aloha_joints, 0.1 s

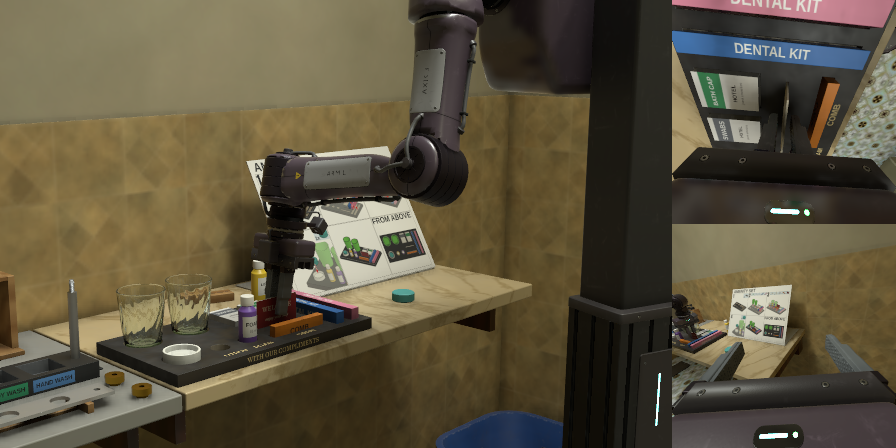R joints -27 80 -45 82 65 52 -95, 358 -407 1039, 70 71 -7, 71 -70 -3, 110. L joints -16 12 23 96 -56 -82 144, 318 395 851, -6 17 -98, -95 -31 0, 16. Torso joints 901. Base. Camera -1122 1030 1290, 87 -45 -18, -46 -89 0
[-0.280, 0.204, 0.407, 1.684, -0.974, -1.431, 2.505, 0.15, -0.473, 1.398, -0.781, 1.426, 1.131, 0.909, -1.653, 1.00, 0.901, 0.000, 0.000, 0.000]

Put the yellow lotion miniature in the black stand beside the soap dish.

[-0.280, 0.204, 0.407, 1.684, -0.974, -1.431, 2.505, 0.15, -0.473, 1.398, -0.781, 1.426, 1.131, 0.909, -1.653, 1.00, 0.901, 0.000, 0.000, 0.000]
